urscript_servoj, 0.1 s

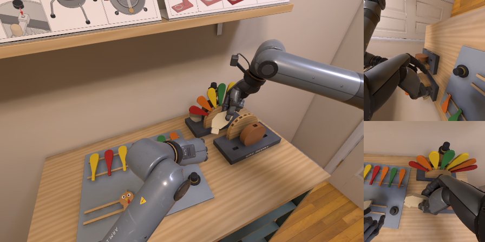R joints 56 66 -44 104 86 -80 74, 596 -176 211, -34 49 -80, 84 -21 -49, 7, tips 17 34 124, 24 57 125, 6 56 126, -13 42 56. L joints 26 34 -36 127 45 -62 -53, 531 -14 157, 68 -15 -72, 20 98 -1, 24, tips 17 -19 124, 26 -74 125, 6 -44 74, -13 -40 66. Torso joints 710. Camera 195 109 592, 73 -22 -64, -33 -94 -5
servoj([0.9814, 1.1564, -0.7627, 1.8206, 1.5008, -1.3963, 1.2862]) # right
rq_move(237) # right
set_thumb([0.017, 0.034, 0.124]) # right
set_index([0.024, 0.057, 0.125]) # right
set_middle([0.006, 0.056, 0.126]) # right
set_ring([-0.013, 0.042, 0.056]) # right
servoj([0.4486, 0.5847, -0.6349, 2.2200, 0.7781, -1.0893, -0.9210]) # left
rq_move(192) # left
set_thumb([0.017, -0.019, 0.124]) # left
set_index([0.026, -0.074, 0.125]) # left
set_middle([0.006, -0.044, 0.074]) # left
set_ring([-0.013, -0.040, 0.066]) # left
set_torso([0.710])

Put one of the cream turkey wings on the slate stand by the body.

servoj([0.9328, 1.2641, -0.7452, 1.8529, 1.4836, -1.3332, 1.1262]) # right
rq_move(255) # right
set_thumb([0.019, 0.052, 0.118]) # right
set_index([0.023, 0.049, 0.122]) # right
set_middle([0.006, 0.046, 0.121]) # right
servoj([0.3927, 0.6430, -0.5533, 2.2546, 0.8732, -1.1615, -0.8466]) # left
rq_move(193) # left
set_thumb([0.017, -0.018, 0.123]) # left
set_ring([-0.013, -0.040, 0.067]) # left
set_torso([0.711])
